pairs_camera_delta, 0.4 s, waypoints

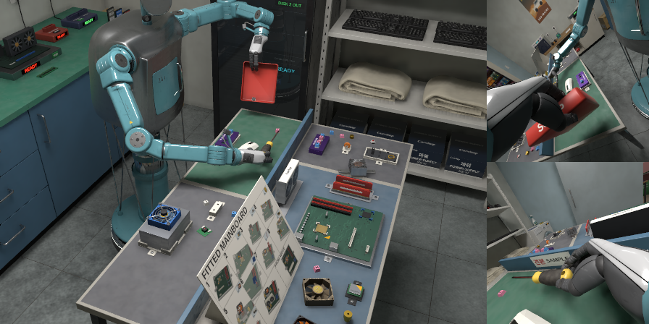R 75 -32 1929, 36 -11 92, 91 25 -33, 19, tips 15 28 124, 21 61 125, 3 63 124. L 48 -412 2196, -3 85 52, 19 -51 84, 0, tips 15 -36 123, 21 -51 125, 4 -51 125. Base. Camera 1987, 1 -82 -58

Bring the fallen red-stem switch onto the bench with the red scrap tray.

R: position x=+8 y=+25 z=+23 rotation rx=+0.1 ry=+0.2 rz=+0.2 grip=-15 thumb thumb_x=+5 thumb_y=+38 thumb_z=-17 index index_x=-1 index_y=-26 index_z=-13 middle middle_x=+1 middle_y=-11 middle_z=-4 | L: position x=-1 y=-1 z=+0 rotation rx=-0.1 ry=+0.0 rz=+0.0 grip=-1 thumb thumb_x=+2 thumb_y=-23 thumb_z=-10 index index_x=-1 index_y=+8 index_z=-3 middle middle_x=+1 middle_y=+8 middle_z=-4 | base forward=+0 left=+0 turn_left=+0.0
